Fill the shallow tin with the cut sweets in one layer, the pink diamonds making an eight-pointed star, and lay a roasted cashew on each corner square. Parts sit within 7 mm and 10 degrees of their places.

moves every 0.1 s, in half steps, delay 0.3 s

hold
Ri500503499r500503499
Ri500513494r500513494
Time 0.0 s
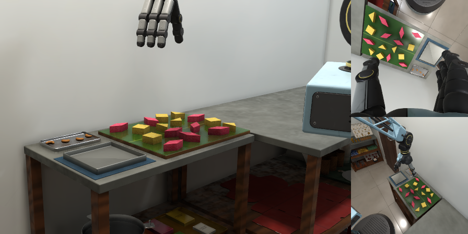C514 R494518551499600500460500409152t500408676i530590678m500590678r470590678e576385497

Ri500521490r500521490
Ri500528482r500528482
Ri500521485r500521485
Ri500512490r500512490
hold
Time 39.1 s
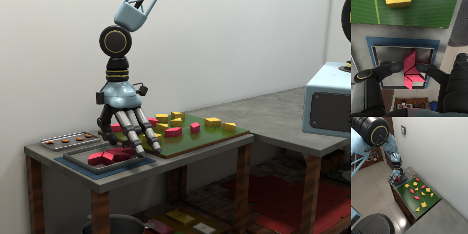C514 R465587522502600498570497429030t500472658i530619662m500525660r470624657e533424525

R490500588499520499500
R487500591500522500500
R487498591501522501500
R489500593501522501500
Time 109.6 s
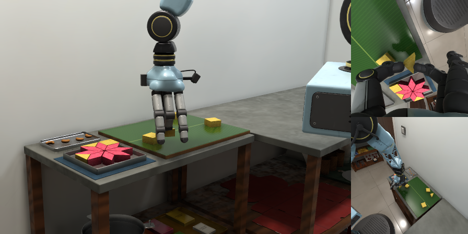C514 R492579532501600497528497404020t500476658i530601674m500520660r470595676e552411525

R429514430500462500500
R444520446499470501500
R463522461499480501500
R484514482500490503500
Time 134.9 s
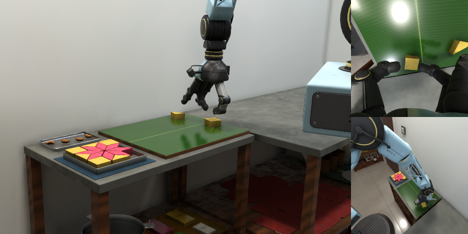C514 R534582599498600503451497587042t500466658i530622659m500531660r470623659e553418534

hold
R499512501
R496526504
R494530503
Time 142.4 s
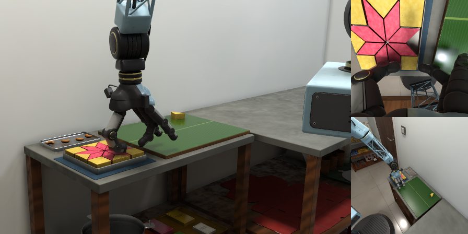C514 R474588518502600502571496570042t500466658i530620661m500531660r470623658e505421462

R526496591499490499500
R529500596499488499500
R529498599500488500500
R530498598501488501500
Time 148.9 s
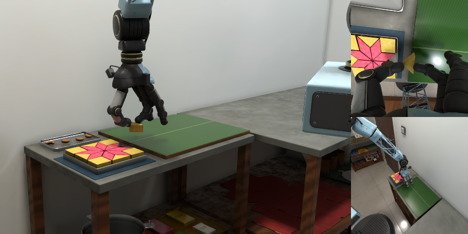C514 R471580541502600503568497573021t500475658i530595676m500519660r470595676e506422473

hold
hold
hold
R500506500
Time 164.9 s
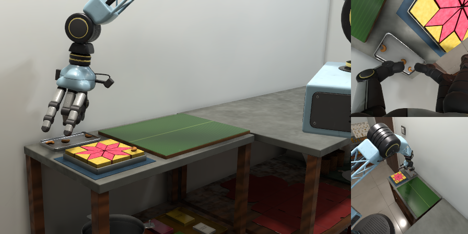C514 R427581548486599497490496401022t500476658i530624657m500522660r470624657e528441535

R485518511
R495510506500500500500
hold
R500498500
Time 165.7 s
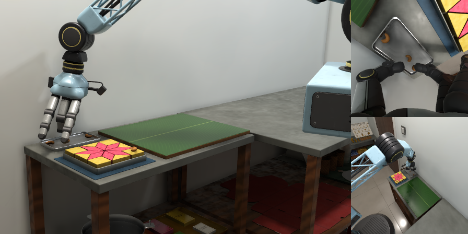C514 R421588552484599496498496400022t500476658i530624657m500522660r470624657e525451538

R499530499
R501530501
R501524501500500500500
R500512500
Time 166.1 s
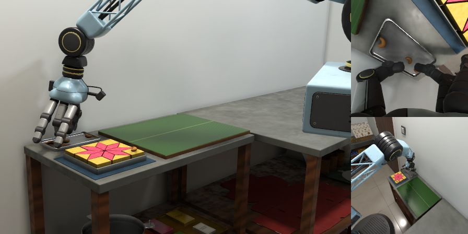C514 R421591552483599499484496401022t500476658i530624657m500522660r470624657e522451536

R499504499
R500500500
hold
hold
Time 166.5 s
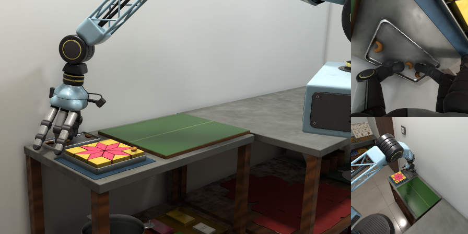C514 R421596553484599499484496401022t500476658i530624657m500522660r470624657e521454536

Rt500503500m500496500
Rt500504500m500495500
Rm500495500
Rt500504500m500495500
Rt500504500m500495500
Rm500495500
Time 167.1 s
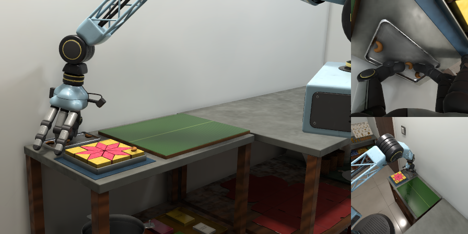C514 R421596552484599499484496401017t500478658i530624657m500518660r470624657e521454536

Rt500504499m500495500
Rt500504499m500495500
Rt500505499m500495500
Rt500501498i500499501m500498498r500499501
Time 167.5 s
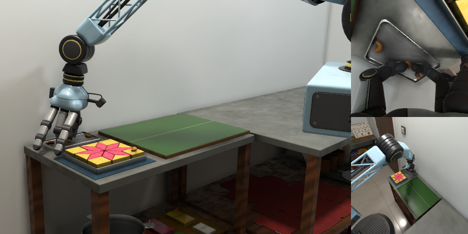C514 R421596552484599499484496401008t500482659i530624657m500513660r470624657e521454536

Rt500502497i500496504m500495496r500495504
Ri500493506r500493506
Rt500504498i500492506m500495498r500492506
Ri500492506r500492506
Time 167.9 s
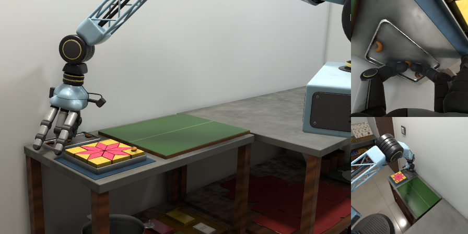C514 R421596552484599499484496401005t500483659i530624657m500511661r470624657e521454536

Ri500492506r500492506
Ri500492505r500492505
Ri500492505r500492505
R500496500i500492505r500492505
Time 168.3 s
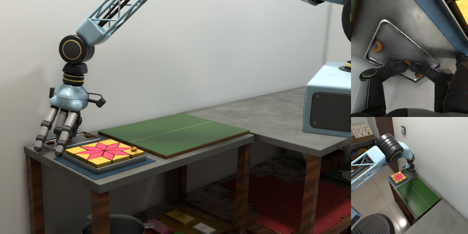C514 R421596552484599499484496401004t500483658i530615664m500510660r470615664e521454536

R500486500i500493505
R500470500i500493504r500495503
R500454500i500493504r500495503
R505446491
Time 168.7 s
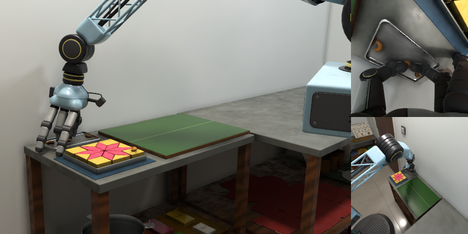C514 R421595552484599499484496401004t500483658i530608669m500510660r470606670e521454536

R515448478500502500500
R528462458500504500500
R542478436500506500500
R553490421499506499500
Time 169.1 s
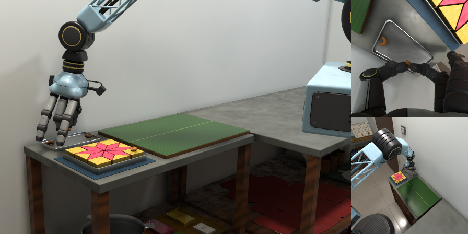C514 R421585551483599499484496401004t500483658i530600674m500510660r470601673e523448535

R555494415499506499500
R555498412499506499500
R555500412499506499500
R555500412500504497500
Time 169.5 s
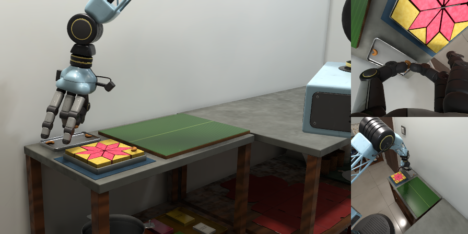C514 R431581537483599500480496402004t500483658i530600674m500510660r470600674e527434528

R557500414500504497500
R555500415499506499500
R554498417500506500500
R546504428501504499500
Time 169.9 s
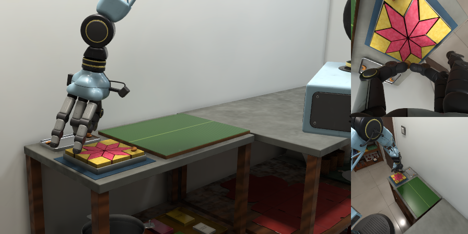C514 R443581517483599501476496403004t500483658i530600674m500510660r470600674e527423517

R532514448500504497500
R520518472
R509510490
R503502497
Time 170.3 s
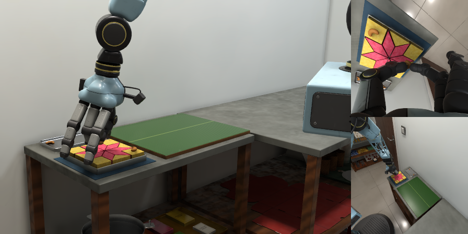C514 R454581501483599502472497404004t500483658i530600674m500510660r470600674e525414502

hold
hold
R494508497499502501500
R488518495
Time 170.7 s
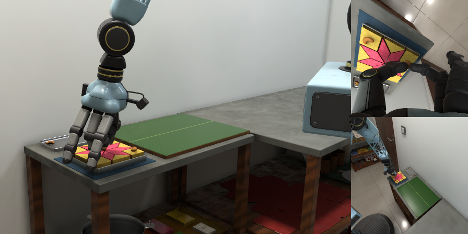C514 R455583498484599501471497404004t500483658i530600674m500510660r470600674e524414499

R491524498500502500500
R496522499
R499518499
R500514500
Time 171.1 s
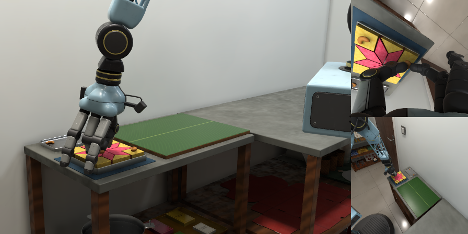C514 R454586498484599501470496405004t500483658i530600674m500510660r470600674e522415499

hold
hold
hold
R500500500
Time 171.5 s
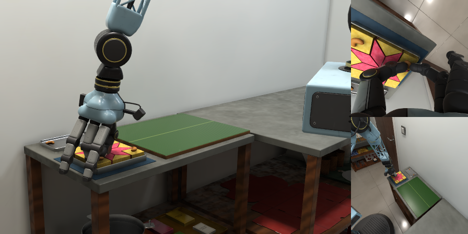C514 R454590498484599501470496405004t500483658i530600674m500510660r470600674e519418498

Rt500503498m500497499
Rt500501500m500499500
Rt500499500m500501500
hold
Rt500499500m500501500
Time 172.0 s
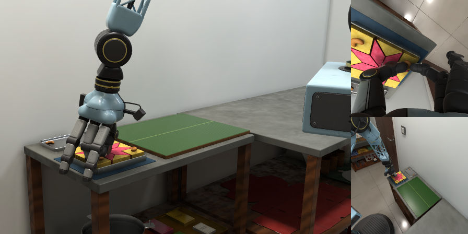C514 R454590498484599501470496405004t500483658i530600674m500510660r470600674e519418498

Rt500498500m500502500
Rt500496500m500503500
Rt500493500i500508495m500508500r500508496
Rt500491500i500516490m500511500r500515491
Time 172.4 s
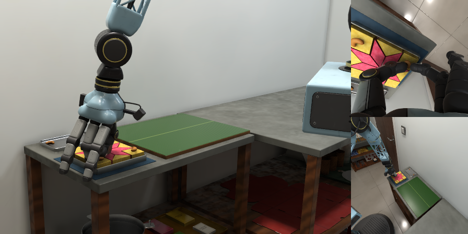C514 R454590498484599501470496405006t500482659i530600674m500511660r470600674e519418498

Rt500494499i500519488r500518488
Rt500497499i500516489r500515489
Ri500510492r500511491
Ri500506495r500507494
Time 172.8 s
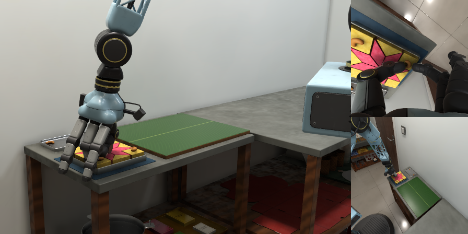C514 R454590498484599501470496405018t500477659i530606670m500518660r470607670e519418498

hold
Ri500502498r500502498
Rt500501500i500501499
hold
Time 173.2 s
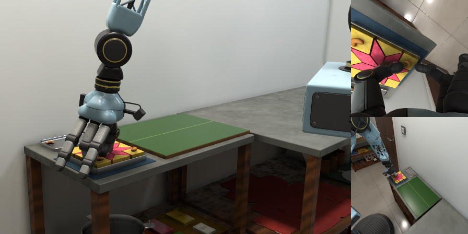C514 R454590498484599501470496405027t500474657i530622659m500523660r470622659e519418498

R500498500r500501500
R500494500
R500484500
R500472503
R491464513500504500500
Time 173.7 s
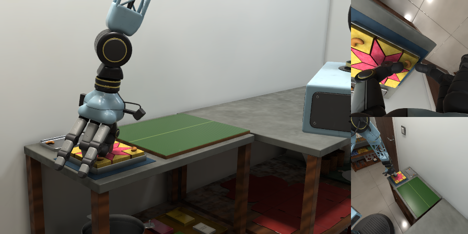C514 R454589498484599501470496405026t500474657i530625657m500524660r470625656e519418498

R476464529497508500500
R456476549496512499500
R441494568494518497500
R431502575494520497500
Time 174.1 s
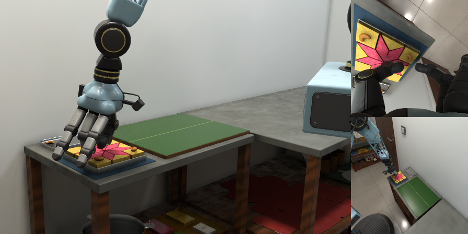C514 R452583500483599501468496405026t500474657i530625657m500524660r470625657e522415499

R430502577494520497500
R432498581496520499500
R430500580496520499500
R430500580496520499500
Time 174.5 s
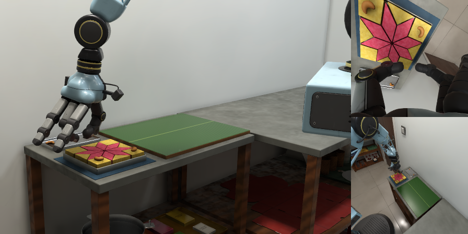C514 R439581514486599499456493411026t500474657i530625657m500524660r470625657e523421510

R429502578497520500500
R430514577499516501500
R435526571499510501500e475580534
R452530556e480570528
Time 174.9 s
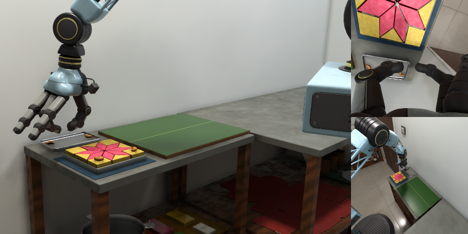C514 R424581532487599498442491419026t500474657i530625657m500524660r470625657e519433519

R468524538e484548515
R484512518e490522505
Re497504500
hold
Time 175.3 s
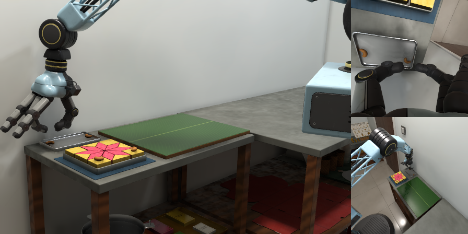C514 R412586546488599497437490423026t500474657i530625657m500524660r470625657e514450526

R501500499
R500502500
R500512500499502501500
R503522500
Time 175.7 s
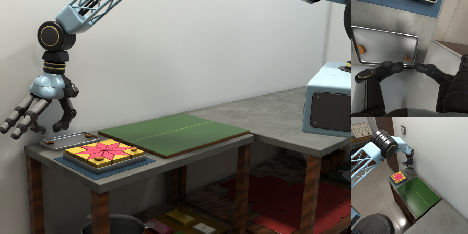C514 R410587547487599498437490423026t500474657i530625657m500524660r470625657e512453526

R503528500500502500500
R500528500
R499520499
R500512500
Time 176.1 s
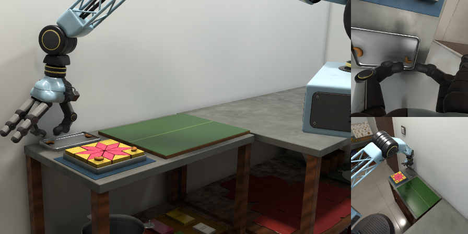C514 R411591547486599497437489423026t500474657i530625657m500524660r470625657e512454527

R503504503
R503502506
R508502510
R510504512
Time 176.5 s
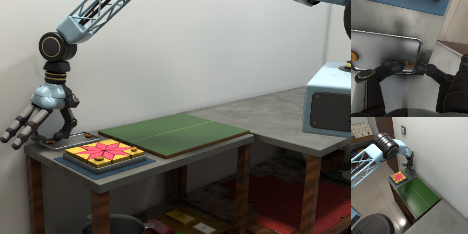C514 R411595547486599497436489424026t500474657i530625657m500524660r470625657e511457527

R509504511
R507504507
hold
hold
